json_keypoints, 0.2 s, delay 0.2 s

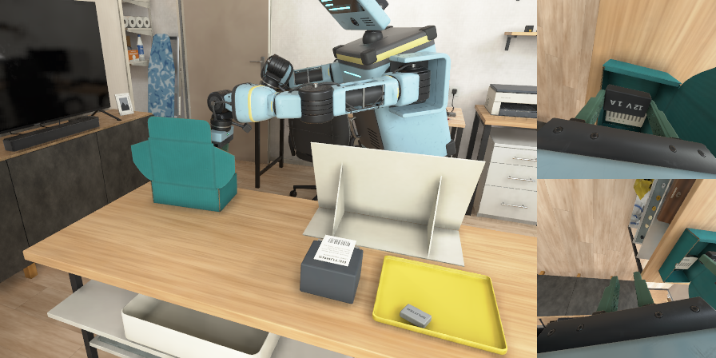R 495 -109 1032, 45 -3 -89, 6 100 0, 26. L 641 151 929, 7 -4 -100, 41 91 -1, 69. Base. Camera 655 1353 1350, -14 -92 -37, -99 14 1
{"right": {"points": [442.0, -105.9, 1139.2, 494.2, -132.2, 1031.9, 496.8, -86.7, 1031.7]}, "left": {"points": [632.1, 156.2, 1048.4, 659.1, 192.0, 928.5, 622.4, 110.6, 929.2]}, "base": [0.0, 0.0, 0.000]}

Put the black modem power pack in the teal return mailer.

{"right": {"points": [441.7, -105.5, 1139.4, 493.9, -131.8, 1032.2, 496.5, -86.3, 1032.0]}, "left": {"points": [643.5, 170.3, 1021.9, 667.7, 199.8, 902.0, 636.7, 130.9, 902.6]}}
